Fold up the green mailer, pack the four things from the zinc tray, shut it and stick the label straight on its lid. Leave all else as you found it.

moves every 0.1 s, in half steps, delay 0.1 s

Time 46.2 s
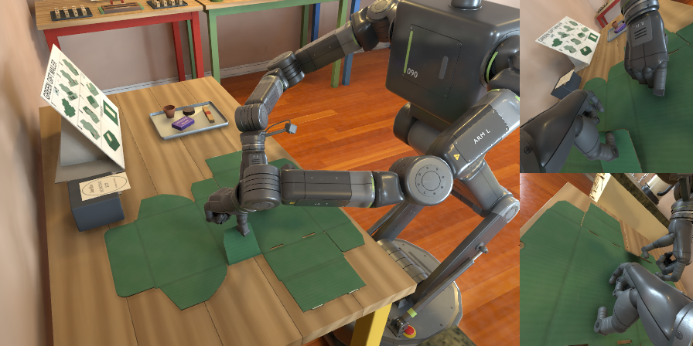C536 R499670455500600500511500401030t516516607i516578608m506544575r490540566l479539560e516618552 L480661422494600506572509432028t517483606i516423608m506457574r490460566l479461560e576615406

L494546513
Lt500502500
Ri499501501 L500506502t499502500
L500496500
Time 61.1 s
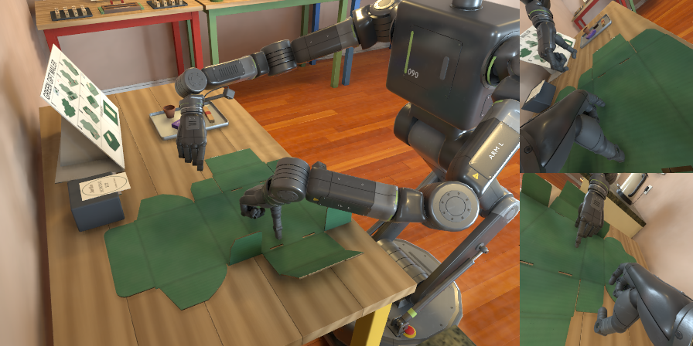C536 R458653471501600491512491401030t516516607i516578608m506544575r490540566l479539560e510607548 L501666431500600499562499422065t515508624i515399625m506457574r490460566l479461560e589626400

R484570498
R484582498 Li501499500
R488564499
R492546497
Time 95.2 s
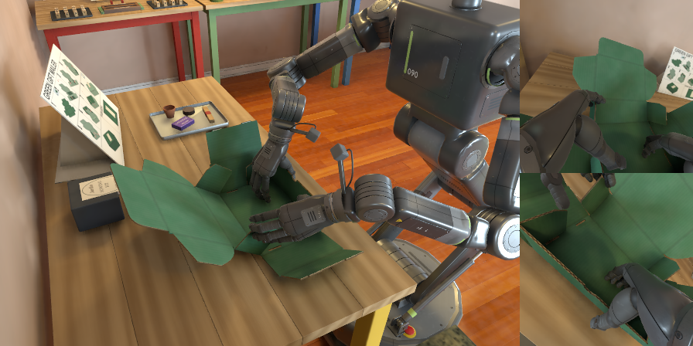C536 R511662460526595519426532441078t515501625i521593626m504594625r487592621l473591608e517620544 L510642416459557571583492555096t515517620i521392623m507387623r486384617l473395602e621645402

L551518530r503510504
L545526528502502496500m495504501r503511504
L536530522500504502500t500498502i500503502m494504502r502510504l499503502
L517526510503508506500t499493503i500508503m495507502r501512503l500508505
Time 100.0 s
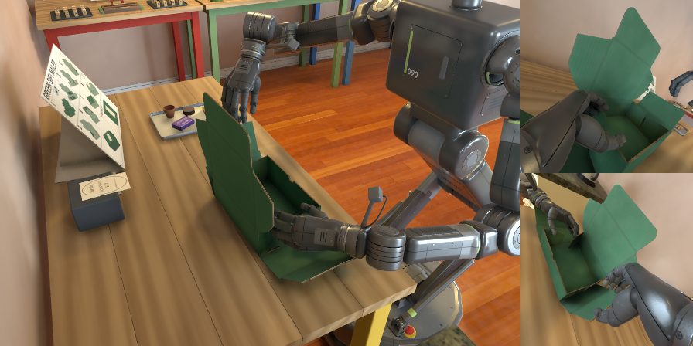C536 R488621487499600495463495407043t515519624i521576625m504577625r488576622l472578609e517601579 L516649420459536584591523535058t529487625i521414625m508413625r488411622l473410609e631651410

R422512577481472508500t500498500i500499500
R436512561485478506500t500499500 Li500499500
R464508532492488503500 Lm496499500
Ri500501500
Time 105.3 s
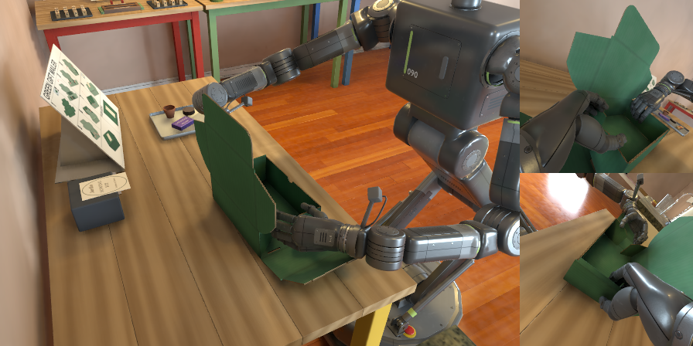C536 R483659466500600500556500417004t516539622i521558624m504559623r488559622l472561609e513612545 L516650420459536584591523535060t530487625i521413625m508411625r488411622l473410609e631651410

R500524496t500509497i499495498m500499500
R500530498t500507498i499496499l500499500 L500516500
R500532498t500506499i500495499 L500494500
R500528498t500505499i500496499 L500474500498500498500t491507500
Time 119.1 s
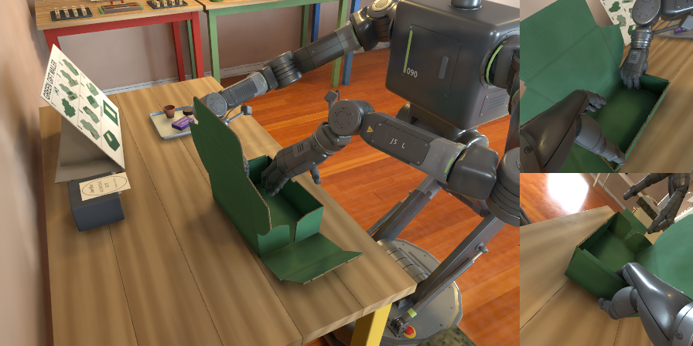C536 R483666465500600500556499417005t515536624i521557625m504557624r487556621l472556609e514614543 L517636432502598522600497507096t515511623i521396625m503395626r488397622l473402605e601592371

hold
Rt500504499i500499499m500499499r500499500 L522490464492508503500t500495501i500510501m501505499r500506500l500508504
Rt499500500i500499500m500499500r500499500 L543482427485516506500t500489502i500516502m501511500r500512500
Rt500499500i500501500m500501500r500501500l500501500 L556478404481520508500t500488501i500516501m500512500r500513500l501509504
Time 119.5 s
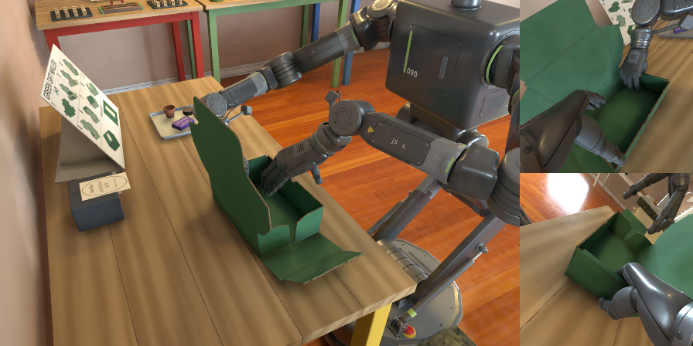C536 R483666465500600499556499417005t515536624i521557625m504557624r487556621l472556609e514614543 L518636431502598520600497505096t515511623i521397624m504395625r488395621l472397603e603591370

Rt500498500i500502500m500502500r500502500l500502500 L558482406481520506500t500487500i500513500m500512500r500512500l501509503e589470466
Rt500498500i500503500m500503500r500503500l500503500 L554488406483520506500t500490500i500511500m500512500r500513500l500510502e594470471
Ri500503500r500503500l500503500 L552494406487520508500t500489500i500512500m500512500r500513500l500512501
R500502502500502500500i500504501 L550502405493518511500t500488500i500505500m500512500r500512500
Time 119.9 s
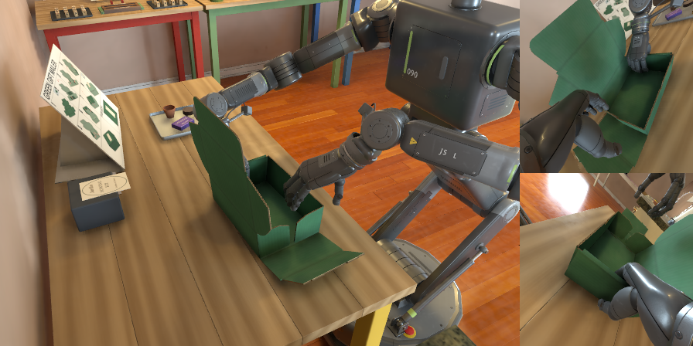C536 R483666465500600500556500417009t515534624i521557624m504559624r487558621l472558609e514615543 L529633411498600508600502491068t515496624i521416625m504410625r488412621l473411609e621586363

R500504500 L548510405497518512500t500489500i500505500m500511500r500505500l500505500
R502506500500504500500 L544518403499516512500t500497500i500503500m500505500r500505500l500504500
R502510500i500504501 L542524400500516514500t500502500i500501500m500501500r499500500l500501500
R502512500502504500500 L539536410502514514500t500497500i500502500m500501500
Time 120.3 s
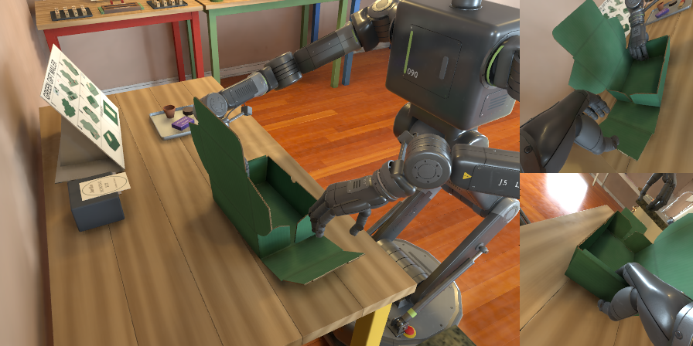C536 R483666465500600499555499416011t515533624i521559624m504560624r487560621l472560609e514615543 L538634391491599505597510479046t515484625i521423625m504424625r488422621l473421609e641584362

R500514502 L533548427503512512500t500498500i500499500m500499500r500499500
R500516502502504502500i500506502 L524570449503510510500l500499500
R500518502i500507503 L516582470501506508500t500502500i500496500m500497500r500498500l500497500
Ri500508503 L509592491501504508500t500503500i500496500m500497500r500497500l500496500
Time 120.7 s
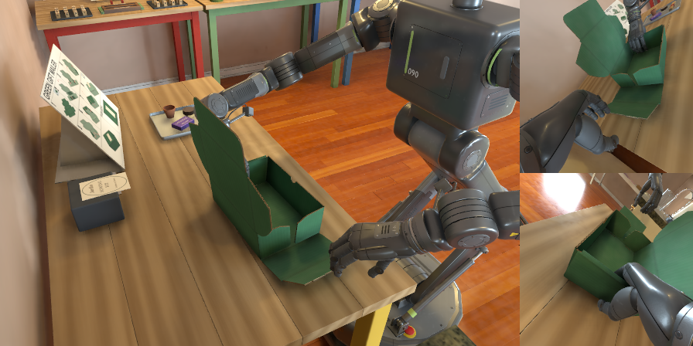C536 R483666465500600500553500415010t515533624i521557623m504559624r487560621l472560609e514615543 L545644375482598508594519471045t515484625i521424625m504423625r488422621l473421609e651586363

R498518504i500509504m500502501 L499588508503506510500t500502500i500497500m500498500r500498500l500498500
Ri500511504 L480560536505512513500t500504500i500496500m500496500r500496500l500497500e477536503
Ri501512504 L461524560504520515500t500502500i500498500m500498500r500498500
R498520504i501513503 L449492570506528515500t500503500i500497500m500497500r500497500l500497500
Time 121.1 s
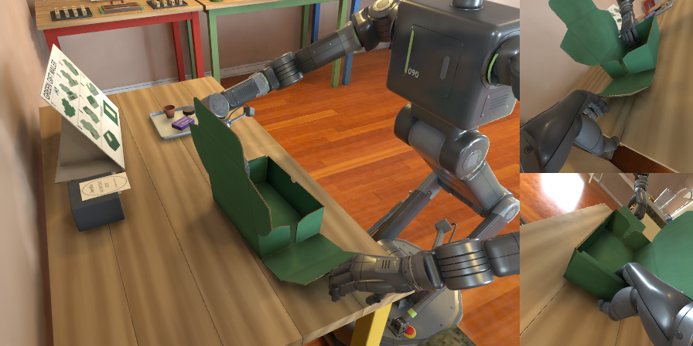C536 R483666464500600499553500415010t515533624i521556624m504560624r487560621l472560609e514615543 L545661376476596512591527467051t515486625i521420625m504420625r487420621l472417609e649593364

Ri501514503 L447474570510532517500
Ri500514503 L448458564512532520500
Ri500515504 L451452559514530520500
Ri500516504 L453454553516528520500
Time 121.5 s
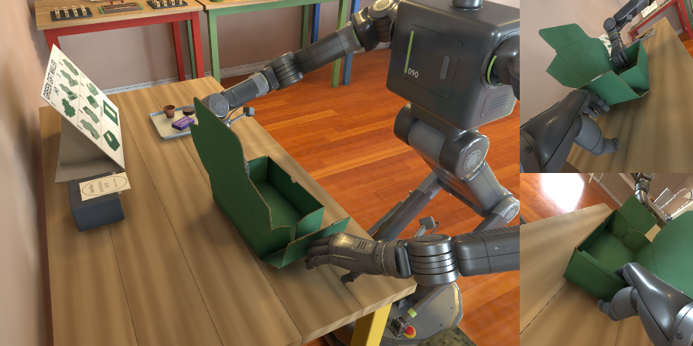C536 R483666465500600499553499415011t515533624i521557624m505560624r487560621l472560609e514615543 L535657390468592523578540452056t515489625i521417625m504417625r487417621l472414609e641601365

L453462553518528520500e450534514
Ri500517504 L453472553518528520500
Ri500518504 L451482553518528518500i500497500
L453496553511528509500
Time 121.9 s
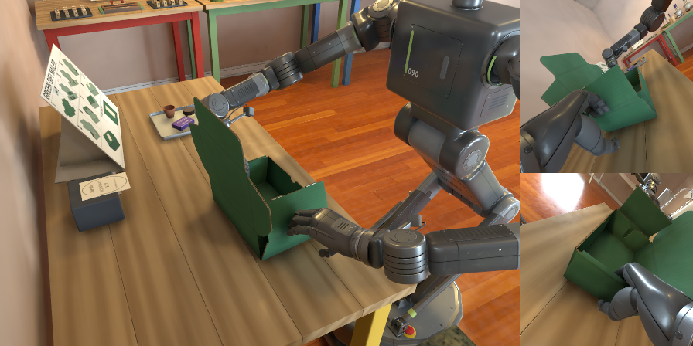C536 R483666465500600499553500415011t515533624i521557624m504561624r487560621l472560609e514615543 L525648402461583541561556444056t515489625i521419625m504417625r487417621l472414609e631608368

Ri500519505 L453504555502528502500i500496500
Ri500520505 L458508549489524491500
Rm500499500 L467514542476518483500e433470506
Ri500521504 L474514533468512478500i500501500e444456497
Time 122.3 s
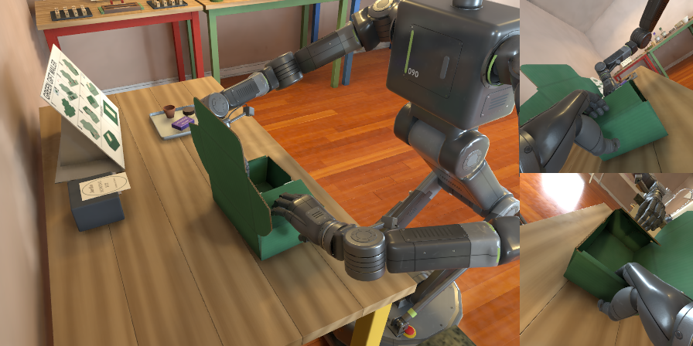C536 R483666465500600500553500415011t515533624i521557625m504561624r487560621l472560609e514615543 L517648412468580550547559435057t515489625i521416625m504418625r487417621l472414609e616613373

Ri500521503 L479514526466506478500t500498500i500503500r500502500l500503500e452454498
Ri500521503 L483512520470504480500t500497500i500502500m500501500r500505500l500505500e458460501
Ri500522503 L488510515472502483500t500492499i500503500m500502500
L493512509474500485500
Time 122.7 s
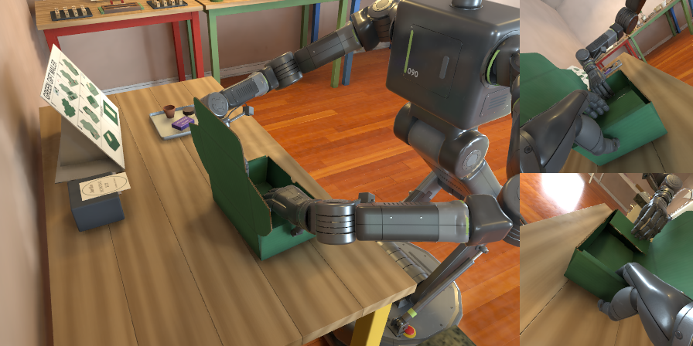C536 R483666465500600500553499415012t515533624i521559625m504560624r487560621l472560609e514615543 L513651418483593533550537422057t515489625i521417625m504417625r487418621l472417609e606604373

L495514505474500485500i500502500m500502500l500501500
Ri500522503 L498516504476502485500
L498520504476502483500m500502500
Ri501523503 L500522502478500485500t500493500i500503500m500504500r500502500l500502500
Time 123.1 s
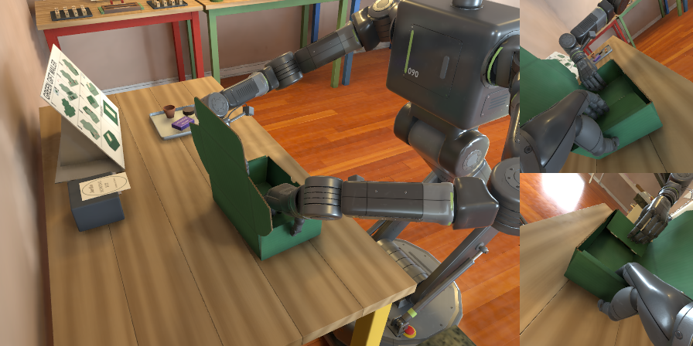C536 R483666465500600500553500415011t515533624i521559625m504560624r487560621l472560609e514615543 L513653418493599515552516416052t515486624i521419625m504418625r487421621l472420609e600598374

L500522500480500485500r500503500l500503500
L502522496483500488500i500503500r500503500
L502522496485500490500t501493500i500503500m500503500r500503500l500503500
Ri500523504 L505522495t501492499i500504499m500504500r500503500l500503500
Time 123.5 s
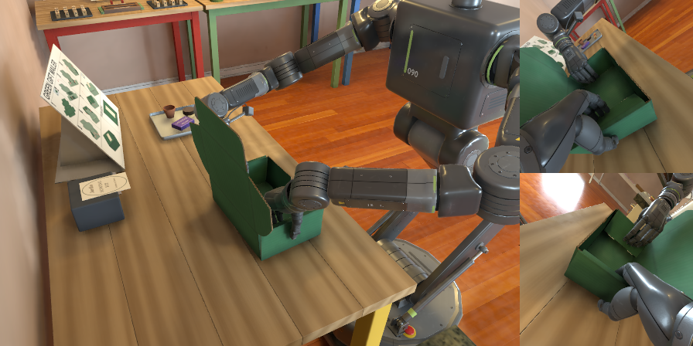C536 R483666465500600500553499415012t515533624i521560624m504560624r487560621l472560609e514615543 L513657417503600501553499415046t515483624i521422625m504421625r487424621l472422609e595594376

L505518493t500493499i500505499m500504500r500501500l500503500
L505514489504500502500t500492499i500505500m500504500r500502500l500503500
L507510489508502503500t500492499i500505500m500504500r500502500l500503500
L510508485508506503500t500493499i500506500m500504500r500501500e513506493
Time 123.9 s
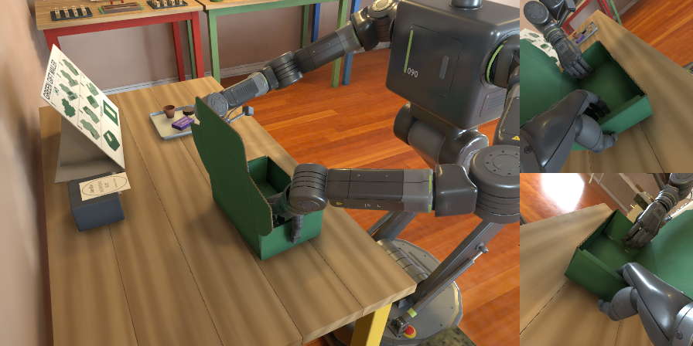C536 R483666465500600499553499415012t515533624i521560624m504560624r487560622l472560609e514615543 L514661416505600497553495415036t515477624i521426625m504425625r488426621l472425609e595595376

Ri500522504 L510504481506510503500t500492499i500507499m500505499r500501500l500503500
L508502485504508502500t501491498m500505499r500502500l500503500
Rr500499499 L505500491t501491498i500507499m500505499l500504500
Rr500498499 Lt501491498i500508499m500505500
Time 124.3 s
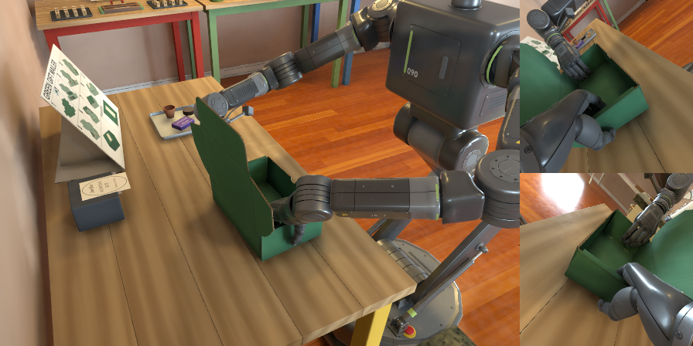C536 R483665465500600499553499415014t515533624i521563626m504561625r487561622l472560609e514615543 L516662414503600501548500413024t516468623i521429625m504429625r488428621l472429609e597596375

Ri501516502m500498499 Lt501490497i500509498m500505499r500502500l500503500
Ri501512502 Lt501489497i500510498m500506499
Ri501508501r501497499l500499500 Lt501487496i500511497m500507498r500502500l500502500
Ri500504501m500498499 Lt501486496r500502500
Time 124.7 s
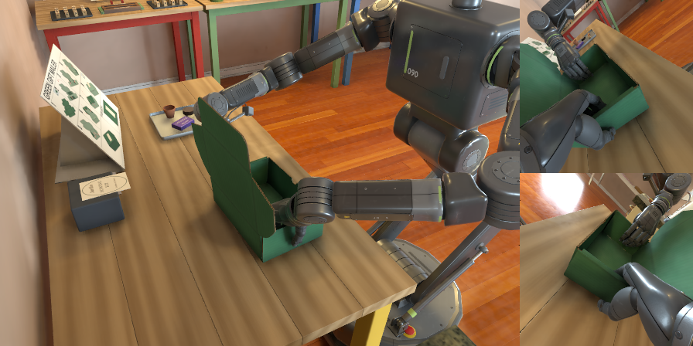C536 R483665464501600498553498415018t515533624i521571628m504561624r487561621l472561609e514615543 L516661413502600502548500412022t516468623i521430625m504430625r488430621l472433609e597596375

Ri500501500m500497499l500498500 Lt501484495i499512497m500507498r500502500
Ri500498500r500497499 Lt501483494r500503499
Ri500496499l500498499 Lt501482494i499513497m501508498l501501500
Ri499494499m500498499 L500502500t502481493
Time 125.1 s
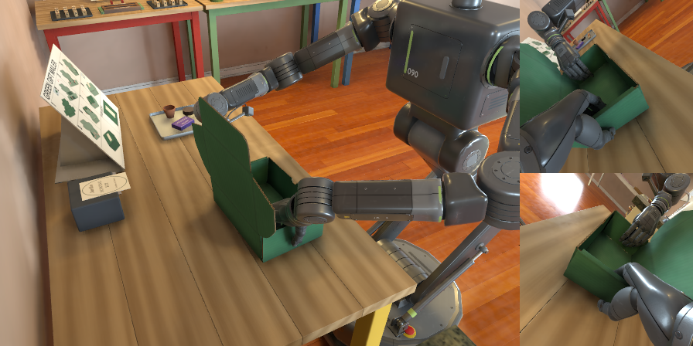C536 R483665464501600498553498415018t515533624i522572628m504560624r488560621l472560610e514615543 L516661413502600502548500412021t515467623i521431625m504431625r488432621l472434609e597596375

Ri499493499 L500506500t502480493i500514497m501508498
Ri499491498l499500500 L500508500t502479492i500515497m500509498l500501500
Ri499489498r500499500 Lt502478491i500515496m500509497
Ri499487497l500501500 L500508500t502477490i500516495
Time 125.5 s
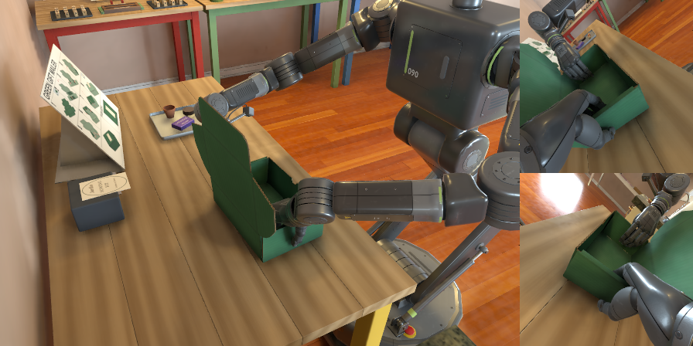C536 R483665463501600498553497415017t515533624i521570627m504559624r487559621l472559609e514615543 L516662413502600502548501412021t516467623i521431625m504431625r487432621l473435609e597596375

Ri499486497m500501501 Lt502475490m500510497
Ri499485496r500501500
Ri499483496 Lt503475489i499516495r500502500
Ri500483496 Lt503473488i499517495m500510497r500502500l500501500
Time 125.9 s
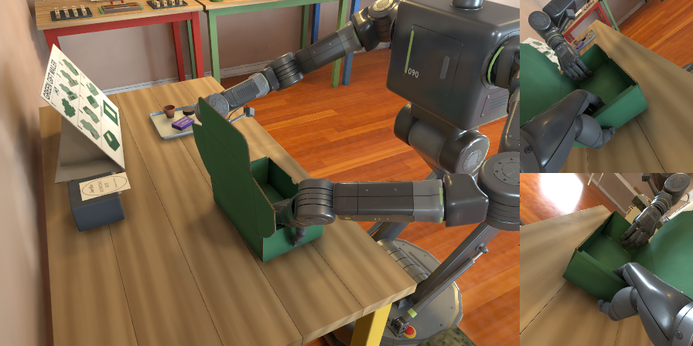C536 R484665463501600498553497415016t515533624i521568627m504559624r487558621l472560609e514615543 L516662413502600502548501413017t516465622i521433625m504433625r488433621l473435609e597596375

Ri500485496
Ri500488496 Lt503472487i499517495r500503500
Rm500501500 Lt503473487i499517495m501509497l500502500
Ri500497499 Lt504474487i500517494m501509497r500503500
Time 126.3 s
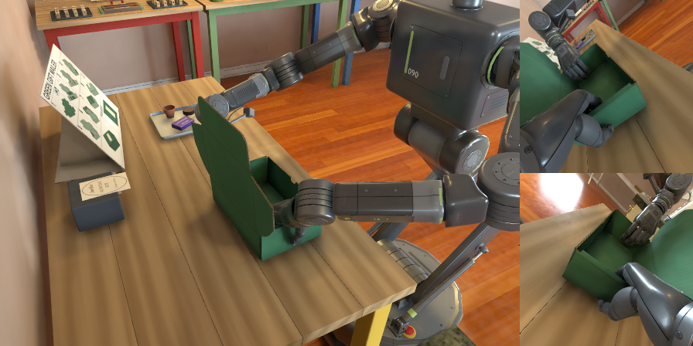C536 R483666464500600499552499415008t515532624i521553623m504558623r487559621l472560609e514615543 L516662413502600502548500412009t515460621i521437624m504437624r488436621l472436609e597596375

Ri500499500m500503501 Lt504476488i500516494m501508498r500503499l500503500
Ri500501501m500504502r500501500 Lm500509497r500503499
R497498508502500500500t500493499i500510502m500512502r500510501l500509501 L499506506t503482492i499513496m500507498r500502500
R495472505t500485500i500518503m500520503r500514501l499514501 L500512504t502487495i500510497m500505498r500500501
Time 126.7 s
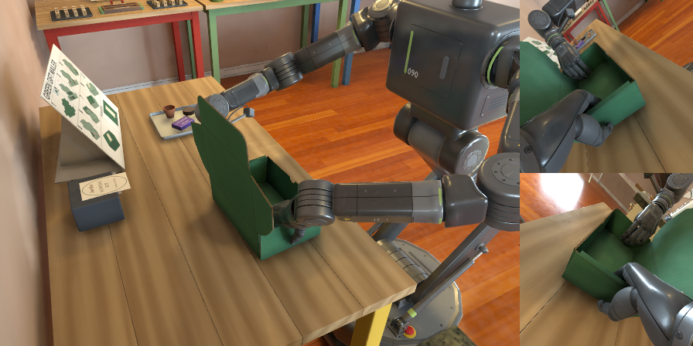C536 R483666464500600499552500415008t515532624i521553622m504558623r487559621l472560609e514615543 L516662413502600502549500413004t515458621i521439624m504439624r487439620l472439609e597596375

R496438502t500485500i500521502m500522502r500514500 L500518504t501491497i500507498m500504499
R498406500500502500500t500498501i500510501m500504501r500502500l500503500 L502524504t501493498i500506499m500503500
R502400500502508500500t500500501i500505500m500498499r500502500l501504499 L503528504t500495498i499504499m500502500r500501500
R508406497502512500500t500496500i500505500m500500499r500506500l501509499 L504524502t500495499i500503500m500501500
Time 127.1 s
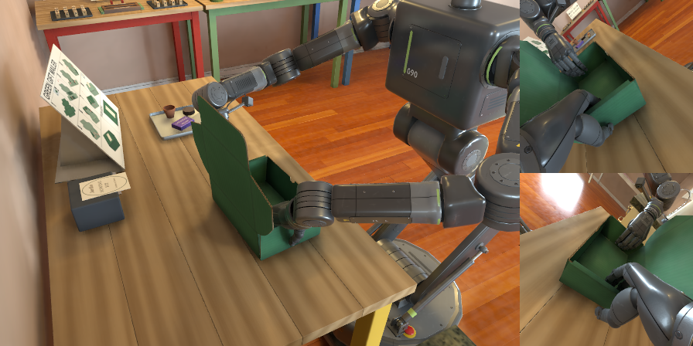C536 R482656465500600500552500414042t515519624i521573625m504579626r487573621l472572610e512611544 L516664413502600502548500412005t516460622i521440624m504440624r487439621l472439609e597597375

R519424490504518500500t500488500i500511500m500509500r500513500l501513500 L504520502i500502499
R532442484506526501500t500485500i500514500m500514500r500514500l500513500e492480515 L504522502i500503500l500502500
R541462475508534501500r500510500
R544472473510538501500 L504522500i500502500m500501501
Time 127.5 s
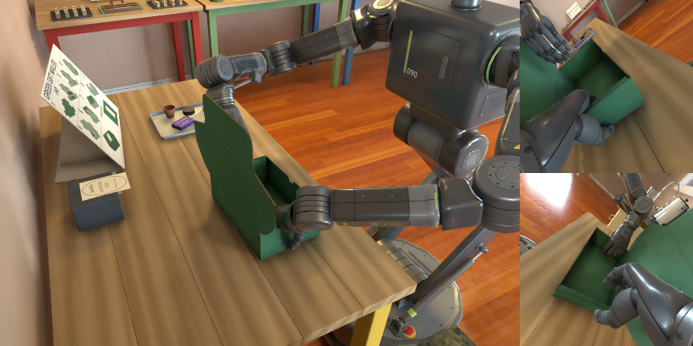C536 R485640463500600503541503409056t515511625i521583625m504583625r487583622l473585609e510606547 L516666413502600502548501413005t515461623i521441624m504441623r487440621l472440609e597599376

R546476469510542501500 Lt501494498
R546474469510542503500
R548478472510540501500
R548476470510540501500
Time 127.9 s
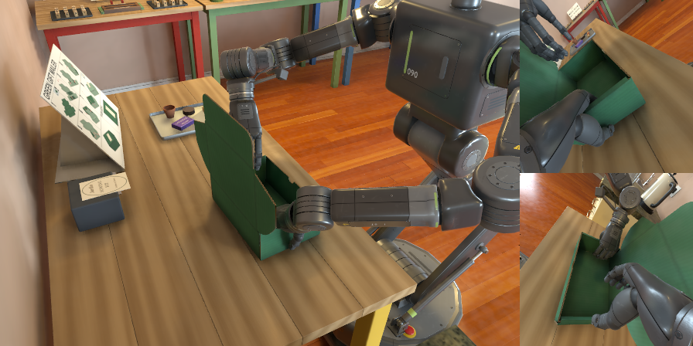C536 R494635458500600510514510401068t515505625i521588625m504588625r487588622l472588609e510605547 L516666413502600502548501413006t516463623i521442624m504442624r487440621l472441609e597599376

R550480468510540499500
R552482466510540499500
R557488465510540497500
R561492463510540497500
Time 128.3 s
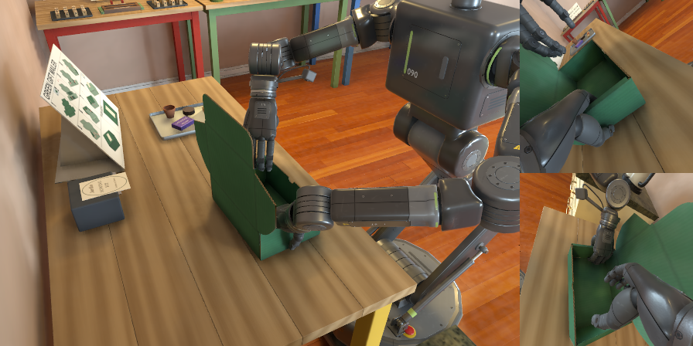C536 R505631452503599517486517402068t515505625i521588625m504588625r487588622l472588609e509603541 L516666414502600502548501413006t516463623i521442623m504442623r487440621l472441609e597599376

R563496461513540495500
R565498460513540493500
R567500460513540493500
R567504460511540493500e515488429
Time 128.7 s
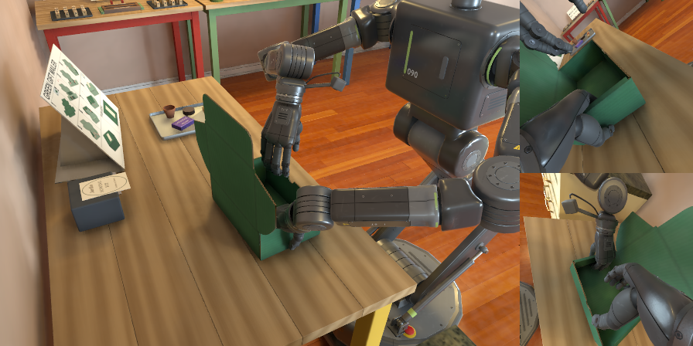C536 R518629444511597523461526412068t515505625i521588625m504588625r487588622l472588609e510602528 L516666414502600502548501412006t516463623i521442624m504442623r487440621l472441609e597599376

R568504458511538495500e512470431
R566508458511536495500e510456433
R558522453509526495500e516472435
R547540445504514497500e525498441
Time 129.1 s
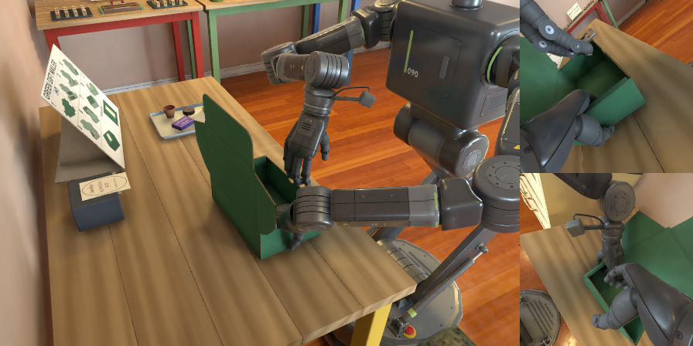C536 R532631436521594526440534427068t515505625i521588625m504588625r487588622l472588609e512597514 L516666414502600502548501412006t516463623i521442623m504442623r487440621l472441609e597599376

R533536458500506498500
R514518482
R500504498
hold
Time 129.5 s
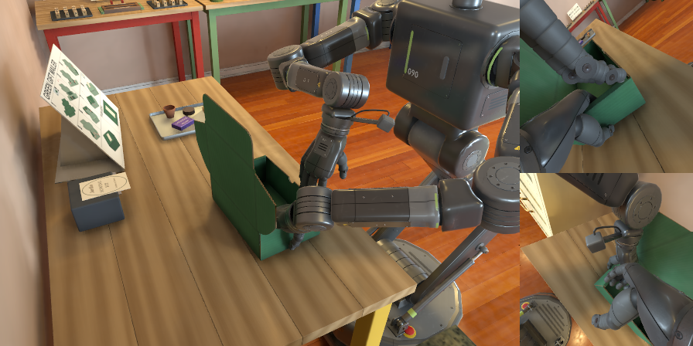C536 R539637428524593526436536432068t515505625i521588625m504588625r487588622l473588609e516597505 L516666413501600503548502412006t516463623i521442624m504442624r487440621l472441609e597599376

hold
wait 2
R500498502
R502496504
hold
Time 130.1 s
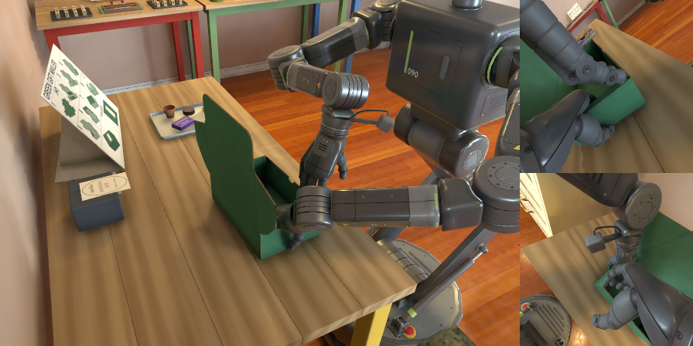C536 R539637428524593526436536432068t515505625i521588625m504588625r487588622l473588609e516597505 L516666413501600503548502412006t516463623i521442624m504442623r487440621l472441609e597599376

hold
R498500500
hold
R500502502
R500510504
